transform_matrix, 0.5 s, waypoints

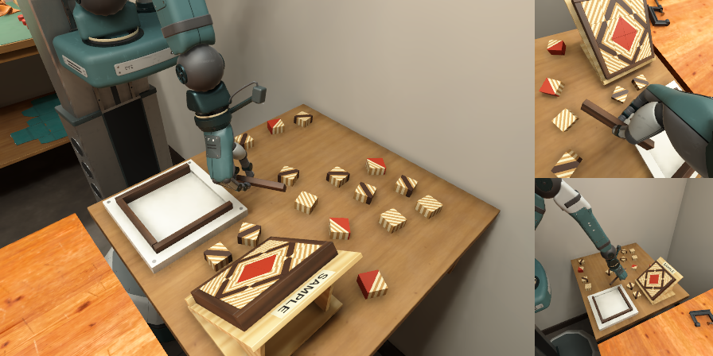R 515 -15 90, 7 56 -83, 33 -79 -51, 1, tips 15 35 124, 16 57 125, 7 44 63. Base. Camera 913 -381 575, -51 54 -67, 73 68 0
matrix: 0.940 0.333 0.071 0.515 0.239 -0.793 0.560 -0.015 0.243 -0.510 -0.825 0.090; gripper: 0.001; thumb: 0.015 0.035 0.124; index: 0.016 0.057 0.125; middle: 0.007 0.044 0.063
base: 0.000 0.000 0.000

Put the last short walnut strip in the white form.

matrix: 0.979 -0.067 0.193 0.417 -0.167 -0.806 0.568 -0.059 0.117 -0.588 -0.800 0.076; gripper: 0.000; thumb: 0.016 0.044 0.121; index: 0.017 0.048 0.122
